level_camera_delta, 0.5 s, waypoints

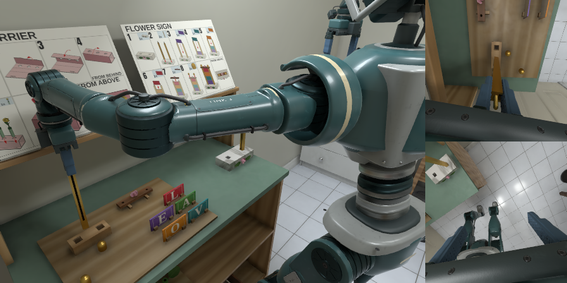R 447 174 980, 0 100 0, 89 0 45, 110. L -351 373 558, -1 100 0, 60 0 -80, 16. Base. Camera 639, 0 47 88, 100 -1 0

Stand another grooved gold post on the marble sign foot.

R500500500 L569500572500586500485
